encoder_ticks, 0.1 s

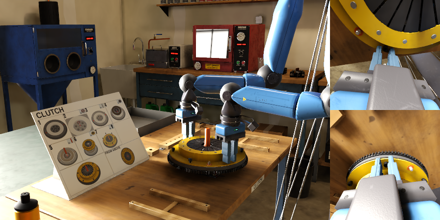R joints -4 5 88 0 -93 58, 467 -190 901, 0 0 -100, -81 -59 0, 18. L joints -33 -8 103 0 -94 -21, 335 49 903, 0 0 -100, -81 -59 0, 18. Torso joints 839. Base. Camera 516 1194 1343, 3 -97 -23, -100 -3 -1
2005,2104,3050,2049,991,2703,18,1670,1954,3215,2049,976,1815,18,839,0,0,2048

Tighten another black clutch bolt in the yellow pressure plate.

2000,2110,3044,2049,991,2373,18,1660,1955,3214,2048,977,2160,18,839,0,0,2048
